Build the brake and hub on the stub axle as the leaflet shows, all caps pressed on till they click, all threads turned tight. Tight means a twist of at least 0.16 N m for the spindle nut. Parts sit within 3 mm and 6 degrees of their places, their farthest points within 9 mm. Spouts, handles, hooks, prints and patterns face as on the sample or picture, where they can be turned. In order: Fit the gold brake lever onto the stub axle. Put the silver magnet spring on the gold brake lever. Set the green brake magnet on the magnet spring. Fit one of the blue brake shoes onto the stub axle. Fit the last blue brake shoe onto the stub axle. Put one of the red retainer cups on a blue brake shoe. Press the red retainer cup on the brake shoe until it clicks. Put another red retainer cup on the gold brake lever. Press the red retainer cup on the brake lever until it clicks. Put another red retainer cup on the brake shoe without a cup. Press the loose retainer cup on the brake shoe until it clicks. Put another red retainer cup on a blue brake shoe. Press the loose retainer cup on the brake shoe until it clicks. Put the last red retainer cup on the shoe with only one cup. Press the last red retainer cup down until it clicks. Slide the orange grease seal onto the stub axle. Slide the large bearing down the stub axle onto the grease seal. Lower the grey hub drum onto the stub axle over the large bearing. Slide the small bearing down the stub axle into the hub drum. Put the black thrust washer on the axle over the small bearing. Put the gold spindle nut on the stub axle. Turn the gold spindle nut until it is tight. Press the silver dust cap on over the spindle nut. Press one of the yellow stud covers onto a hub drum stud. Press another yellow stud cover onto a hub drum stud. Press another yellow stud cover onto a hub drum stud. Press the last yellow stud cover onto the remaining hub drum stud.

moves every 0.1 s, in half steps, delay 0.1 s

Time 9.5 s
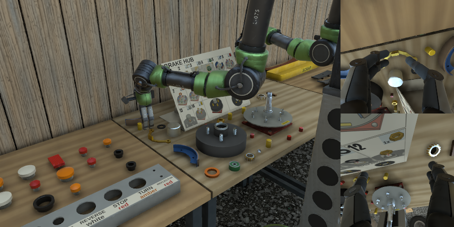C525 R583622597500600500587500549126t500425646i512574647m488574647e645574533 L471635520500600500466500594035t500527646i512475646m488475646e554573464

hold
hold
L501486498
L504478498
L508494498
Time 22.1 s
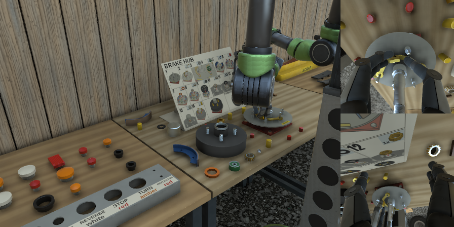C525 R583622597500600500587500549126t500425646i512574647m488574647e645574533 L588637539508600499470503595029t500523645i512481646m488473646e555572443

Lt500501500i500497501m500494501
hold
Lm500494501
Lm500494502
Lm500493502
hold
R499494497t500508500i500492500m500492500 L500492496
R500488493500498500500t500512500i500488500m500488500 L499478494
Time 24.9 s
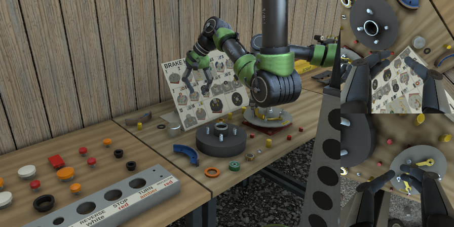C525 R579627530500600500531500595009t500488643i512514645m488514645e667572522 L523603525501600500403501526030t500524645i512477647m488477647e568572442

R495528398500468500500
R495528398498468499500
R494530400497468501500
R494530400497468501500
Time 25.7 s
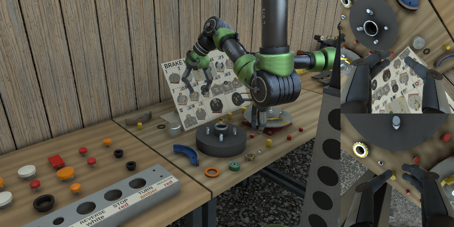C525 R577637499500600501498499600019t500481646i512518647m488518647e662573530 L523603525500600500403500526030t500524645i512477647m488477647e568572442

R497534432498478499500
R499528452497484501500
R501522472
hold
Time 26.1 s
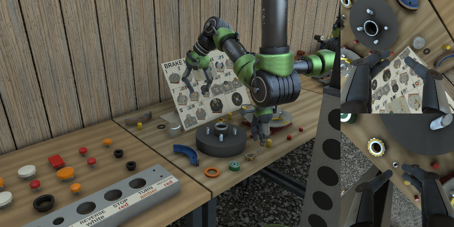C525 R577642490500600500488500599019t500481646i512518647m488518647e657573530 L523603525500600500403500526030t500524645i512477647m488477647e568572442

hold
hold
hold
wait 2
R499514497
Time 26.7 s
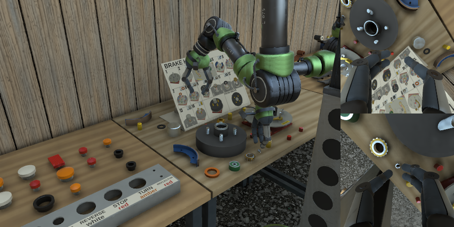C525 R577643490500600500487500599019t500481646i512518647m488518647e657573530 L523603525500600500403500526030t500524645i512477647m488477647e568572442

R499530497
R498542496
R499544497
R499532497
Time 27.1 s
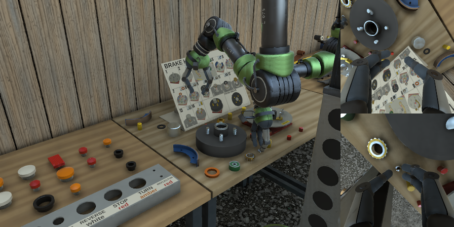C525 R577647490500600500487500599019t500481646i512518647m488518647e656574530 L523603525500600500403500526030t500524645i512477647m488477647e568572442

hold
hold
Rt500504500i500496500m500496500
Rt500505500i500495500m500495500
R502504501t500505500i500495500m500495500
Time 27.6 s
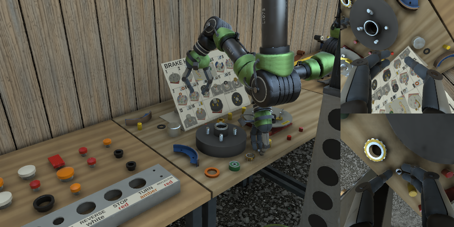C525 R577650489500600499487500599018t500482646i512517647m488517647e655574530 L523603525500600500403500526030t500524645i512477647m488477647e568572442

R502504501t500505500i500495500m500495500
Rt500505500i500495500m500495500
Rt500505500i500495500m500495500
Rt500505500i500495500m500495500
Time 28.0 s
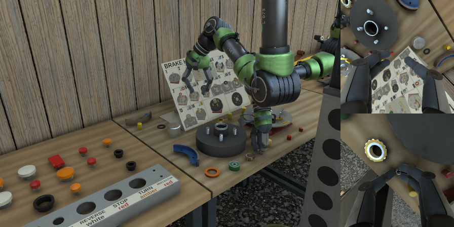C525 R576650489500600499487501599006t500488646i512511647m488511647e655574530 L523603525500600500403500526030t500524645i512477647m488477647e568572442

Rt500502499i500499499m500499499
Rt500504498i500497499m500498499
hold
Rt500505499i500497499m500497499
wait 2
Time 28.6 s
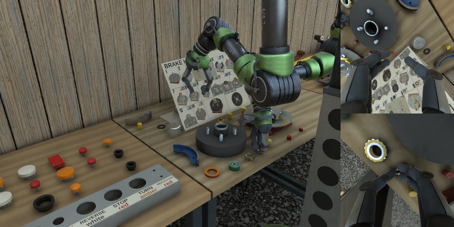C525 R576650489500600499487501599003t500489646i512509647m488509647e655574530 L523603525500600500403500526030t500524645i512477647m488477647e568572442

R502488501
R506470506
R519444523500506500500
R537426546500512500500
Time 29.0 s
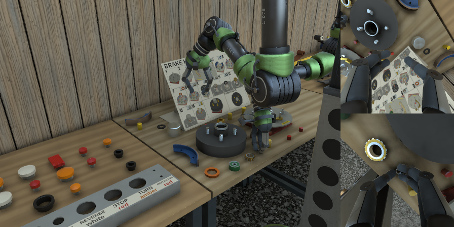C525 R577648490500600499487501599003t500489646i512509647m488509647e655574530 L523603525500600500403500526030t500524645i512477647m488477647e568572442

R559420572500518500500
R572420589499520502500
R581426601499524502500
R585432606499526502500
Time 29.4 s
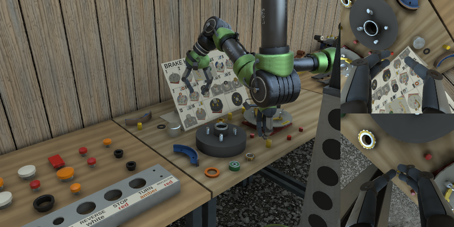C525 R585635501499600498496501600003t500489646i512509647m488509647e672571530 L523603525500600500403500526030t500524645i512477647m488477647e568572442

R587440610500526500500
R589450611500526500500
R588466613500526500500
R587484607500526500500
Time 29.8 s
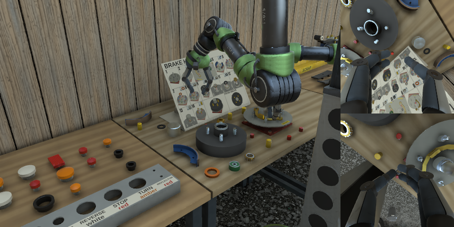C525 R598626518498600497510503599003t500489646i512509647m488509647e686566519 L523603525500600500403500526030t500524645i512477647m488477647e568572442

R569506582500522500500
R546524554
R525526527
hold
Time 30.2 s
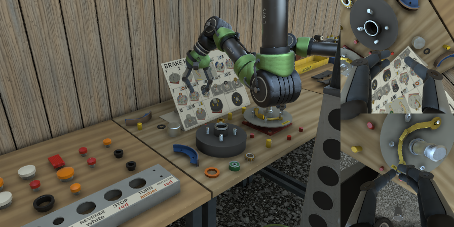C525 R608627531498600497521504598003t500489646i512509647m488509647e686563505 L523603525500600500403500526030t500524645i512477647m488477647e568572442

hold
L500500500
hold
R500500500
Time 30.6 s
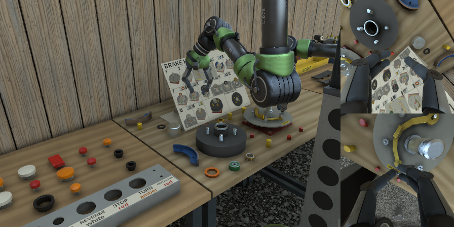C525 R609629532498600497521503598003t500489646i512509647m488509647e685563504 L523603525500600500403500526030t500524645i512477647m488477647e568572442

hold
R496500500498502499500
R491502499498502496500
hold
hold
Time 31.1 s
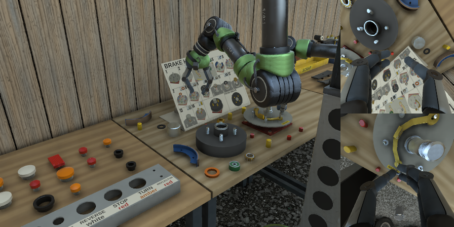C525 R608629532499600497522503597003t500489646i512509647m488509647e684564505 L523603525500600500403500526030t500524645i512477647m488477647e568572442

R498500499
hold
hold
R501502498499498502500
R501504498
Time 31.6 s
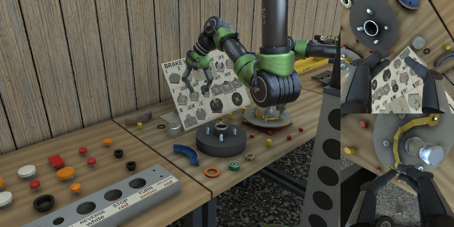C525 R607629532500600496522504597003t500489646i512509647m488509647e684564506 L523603525500600500403500526030t500524645i512477647m488477647e568572442

R501512498
R501522498
R501528498
R501530498
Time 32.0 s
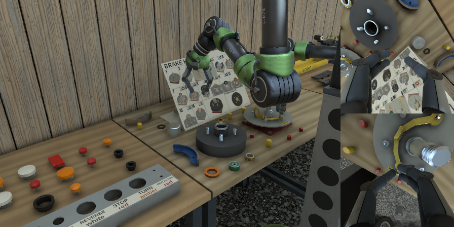C525 R607631532499600496521504598003t500489646i512509647m488509647e684564506 L523603525500600500403500526030t500524645i512477647m488477647e568572442

R501530498
R501528498t500503498
R501522498
hold
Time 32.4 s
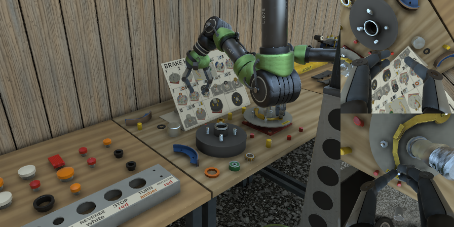C525 R607635532499600496521504598001t500491645i512509647m488509647e683564506 L523603525500600500403500526030t500524645i512477647m488477647e568572442

hold
hold
Rt500501500i500498499
Ri500499500m500499500
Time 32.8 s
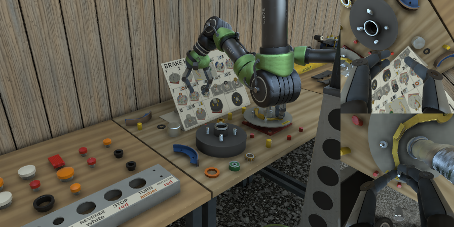C525 R607636532499600496521504598001t500491644i512509647m488509647e683565506 L523603525500600500403500526030t500524645i512477647m488477647e568572442

Rt500499500i500501500m500501500
Rt500498500i500502500m500502500
Rt500497500i500503500m500504500
Rt500496500i500504500m500505500
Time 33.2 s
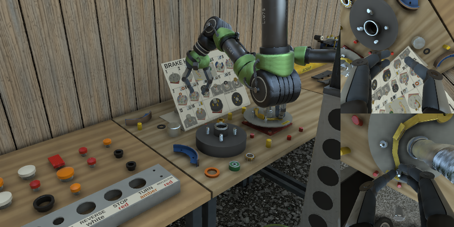C525 R607636532499600496521504598004t500489645i512511647m488510646e683565506 L523603525500600500403500526030t500524645i512477647m488477647e568572442

Rt500495500i500505499m500506500
Ri500505500m500506501
Rt500497501m500506501
Ri500501500m500501500
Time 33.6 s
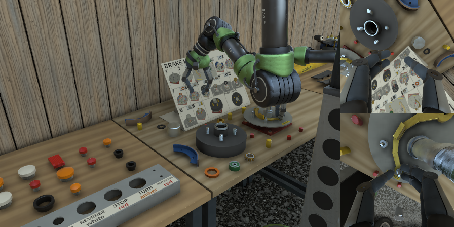C525 R607637532499600496521504598016t500484645i512517647m488517647e683565506 L523603525500600500403500526030t500524645i512477647m488477647e568572442

Ri500499500m500499500
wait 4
R500500500
hold
hold
R500500500 L489492495500496500500
L472484492500490500500
L439476484500478500500
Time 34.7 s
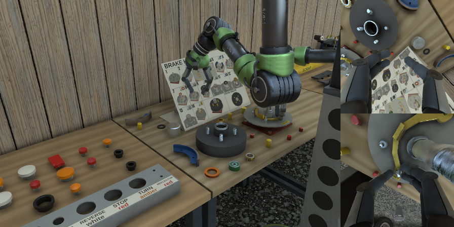C525 R607637532499600496521504598015t500483646i512516647m488516647e683565506 L522603524500600500403500525030t500524645i512477647m488477647e568572443

R500496500 L410476475500466500500
R500480500 L383480465500456500500
R498458496500498500500t500496500i500504500m500504500 L369484462500452500500
R488424485500496500500t500488500i500512500m500512500 L361486459499450502500
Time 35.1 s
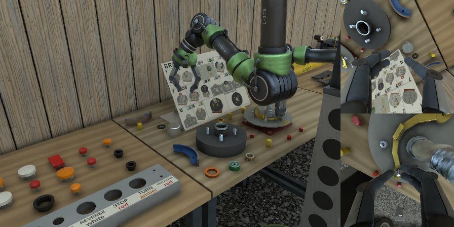C525 R607634532499600496521504598017t500482646i512516647m488516647e683564506 L506599520501600501400501504030t500524645i512477647m488477647e567573451

R472400469500490500500t500485500i500515500m500515500 L359490458499448502500
R447400444502482501500 L356492459499448502500
R427416420502476501500 L356494459499446502500
R412448399502470501500 L356496459499446502500
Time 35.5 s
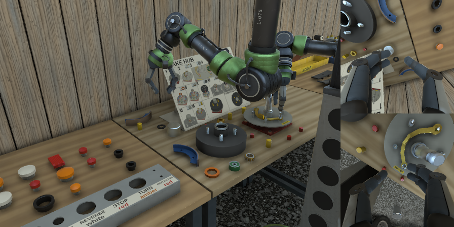C525 R601620525499600497514503599045t500468646i512530647m488530647e685566515 L484598514501600501403501477030t500524645i512477647m488477647e559574462

R402474388500468500500 L356498459499446502500
R399500382500466500500 L356500459499448502500
R396514380500464500500 L356500459499448502500
R397528381502464501500 L357502457499448502500
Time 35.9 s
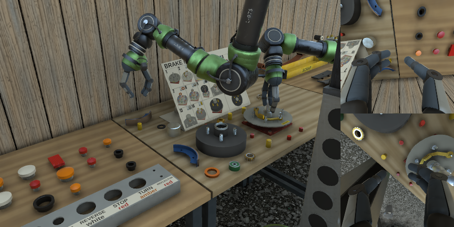C525 R586618508500600498496502600046t500468646i512531647m488531647e671571528 L462598507501600501413501450030t500524645i512477647m488477647e544572471

R399536382502466501500 L357502457499448502500
R400546384502466501500 L360506456499448502500
R403552386500466500500 L361508459499448502500
R404558389499466502500 L365512459499450502500
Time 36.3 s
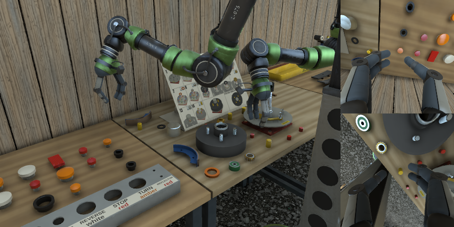C525 R570624490500600500478501597046t500468646i512531647m488531647e650574528 L439599501501600500431501428030t500524645i512477647m488477647e527565477

R404564392499468502500 L372514464501452503500
R408568397500470500500 L399518469501462503500
R413572404500472500500 L431518479501472503500
R432566423502476501500 L463514487
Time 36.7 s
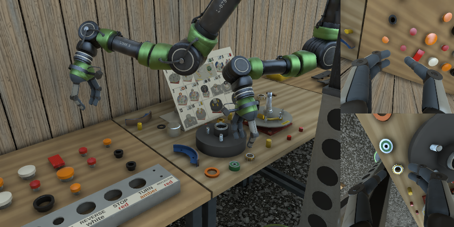C525 R557633475501600500463500593046t500468646i512531647m488531647e634573523 L423602496501600501447501415030t500524645i512477647m488477647e513558479

R454554446501482503500
R477536469
hold
hold
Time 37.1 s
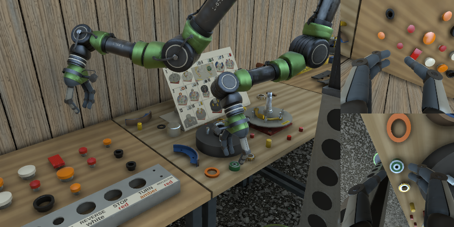C525 R549642466500600501455500589046t500468646i512531647m488531647e619568515 L419603495500600501451501413030t500524645i512477647m488477647e509555480

hold
hold
hold
hold
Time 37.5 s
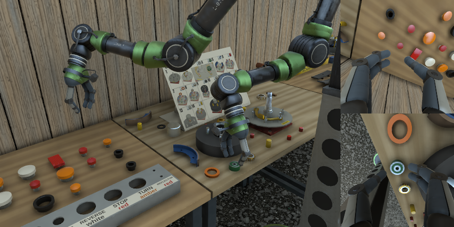C525 R549642466500600500454500589046t500468646i512531647m488531647e619568515 L419603495500600501451500413030t500524645i512477647m488477647e509555480

hold
R504498500 L506496501
hold
R504498500
hold
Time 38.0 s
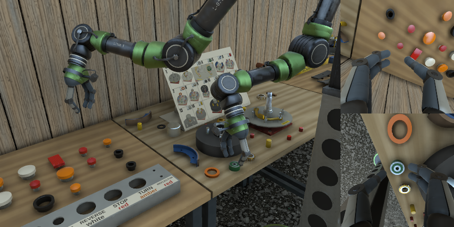C525 R549642466500600500454500589046t500468646i512531647m488531647e619568515 L420603495500600501451500413030t500524645i512477647m488477647e509555480

hold
R506514499
R508528498
R508542498
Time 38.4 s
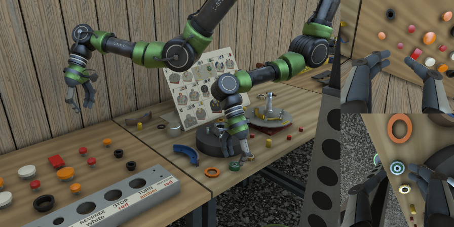C525 R549643466500600500455500589046t500468646i512531647m488531647e619568515 L420603495500600501451500413030t500524645i512477647m488477647e509555480

R506542499
R503532499
hold
hold
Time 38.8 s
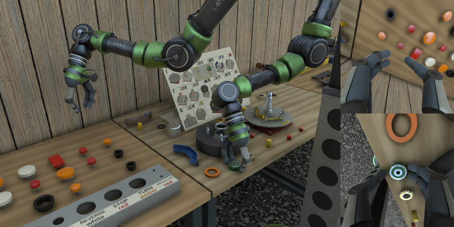C525 R550649466500600500454500589046t500468646i512531647m488531647e618568515 L420603495500600501451500413030t500524645i512477647m488477647e509555480

Rt500505500i500496500m500496500
Ri500495500m500495500
Rt500506500i500495500m500495500
Rt500506500i500495500m500495500
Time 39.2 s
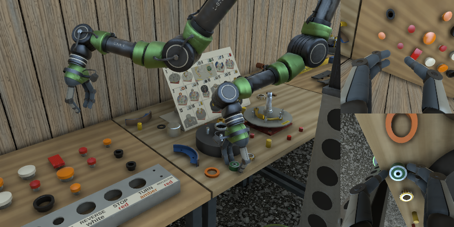C525 R550649466500600500455500589039t500472646i512528647m488528647e618568515 L420603495500600501451500413030t500524645i512477647m488477647e509555480

Rt500506500i500495500m500495500
Rt500506500i500495500m500495500
Rt500501500i500499500m500498500
Rt500509497i500494498m500494498
Rt500517493i500487496m500488496
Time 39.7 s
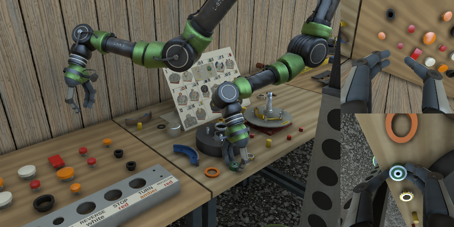C525 R550649466500600500455500589030t500476646i512524647m488524647e618568515 L420603495500600501451500413030t500524645i512477647m488477647e509555480

Rt500523490i500482494m500483494
Rt500521491
Ri500482494m500483494
hold
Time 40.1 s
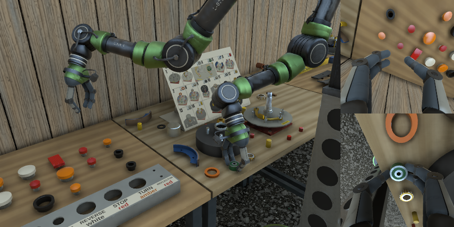C525 R550649466500600500454500589028t500479645i512524647m488523646e618568515 L420603495500600501451500413030t500524645i512477647m488477647e509555480

hold
R504482500
R507464504500502500500
R525440525500508500500
R544424546500516500500
R568422572501522498500
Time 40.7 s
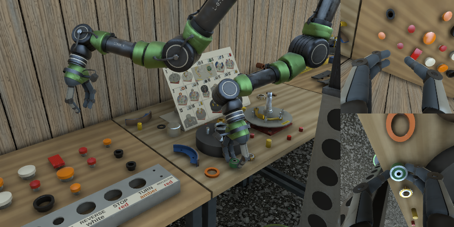C525 R551644468500600500456500590028t500479645i512524647m488523646e624570517 L419603495500600501451500413030t500524645i512477647m488477647e509555480

R582426588501526498500
R590438598503530499500
R593446601503532499500
R594454603503532499500
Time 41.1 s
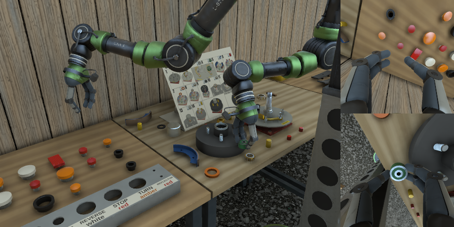C525 R561634479500600500467500594028t500479645i512524647m488523646e637573524 L420603495500600501451500413030t500524645i512477647m488477647e509555480

R596458604503532499500
R598464605503532499500
R599468606503532499500
R601472607503534499500
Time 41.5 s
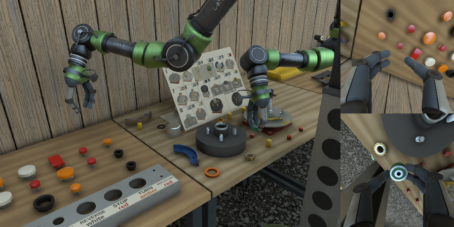C525 R575627496500600501484499599028t500479645i512524647m488523646e657573530 L420603495500600501451500413030t500524645i512477647m488477647e509555480

R601478607504534500500
R601484607504534500500
R600490608504532500500
R597502606504532500500
